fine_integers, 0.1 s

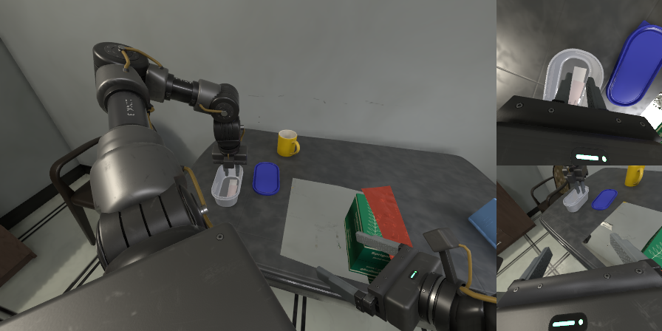R 344 161 179, -10 88 -47, 99 11 -1, 110. L 327 609 54, 11 18 -98, 84 -54 0, 27. Camera 93 76 545, 39 68 -62, 87 -49 0
34394,16060,17942,-14619,-16238,-8657,10981,32737,60938,5416,-26524,-14558,-2743,2742

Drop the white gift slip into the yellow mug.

34393,16046,17948,-14615,-16238,-8659,10981,32791,61046,3287,-26523,-14559,-2776,2735
